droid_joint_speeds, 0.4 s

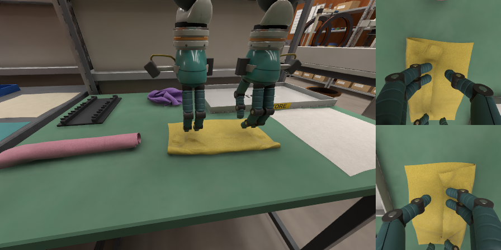R joints 92 61 -90 102 93 -71 -121, 464 -196 45, 2 1 -100, -100 -1 -2, 25, tips 0 -22 145, 12 21 146, -12 20 147. L joints 106 21 -97 75 -76 70 72, 467 -59 46, 1 0 -100, 100 0 1, 22, tips 0 20 145, 12 -19 147, -12 -20 146. Torso joints 483. Base. Head -9 31. Camera 197 -13 202, 84 -13 -52, -15 -99 0

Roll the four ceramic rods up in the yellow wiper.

[-0.07, -0.11, 0.03, -0.47, 0.10, -0.06, -0.38, 0.91, 0.000, 0.022, -0.008, 0.000, -0.018, -0.007, 0.000, -0.020, -0.007, -0.12, -0.07, 0.03, -0.48, 0.07, 0.11, -0.43, 0.84, 0.000, 0.008, 0.003, 0.000, -0.008, 0.003, 0.000, -0.002, 0.002, 0.000, 0.000, 0.000, 0.000, 0.00, 0.00]
